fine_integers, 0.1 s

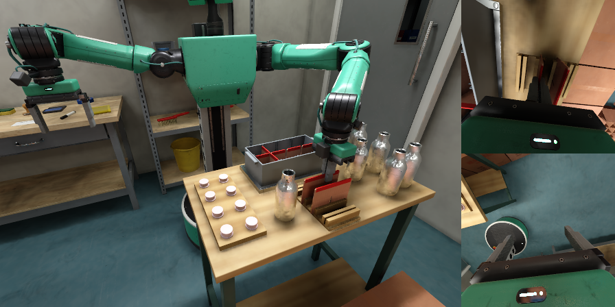R 440 -536 257, 0 0 -100, 0 -100 0, 110. L 698 160 87, 0 0 -100, 100 7 0, 2. Base. Camera 1134 -253 466, -85 23 -48, 29 96 -4
44031,-53601,25715,-31400,15,32,11000,69781,15980,8714,-21415,-22981,-74,179,0,0,0

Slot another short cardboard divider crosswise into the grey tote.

44034,-53602,25708,-31413,15,29,11000,69811,15961,9521,-21424,-23001,-69,0,-3,3,2
